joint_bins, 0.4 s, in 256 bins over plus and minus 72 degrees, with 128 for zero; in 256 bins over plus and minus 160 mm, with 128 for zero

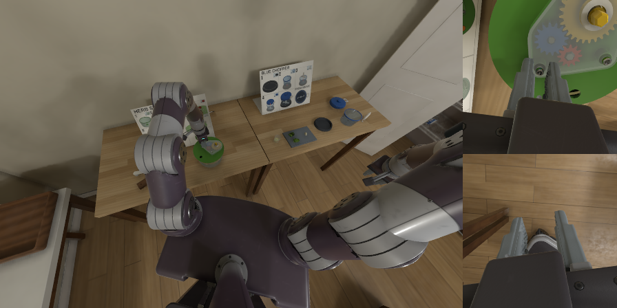R joints 46 9 17 115 0 18 0, 337 -477 316, 23 -25 -94, -72 -70 1, 34. L joints 12 38 33 81 0 28 -63, 470 274 134, 0 0 -100, -78 -62 0, 16. Torso joints 891. Base. Camera 9 13 871, 50 10 -86, 20 -98 0

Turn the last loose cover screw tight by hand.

128 128 128 128 128 128 128 92 128 128 128 128 128 128 213 43 128 128 128 128
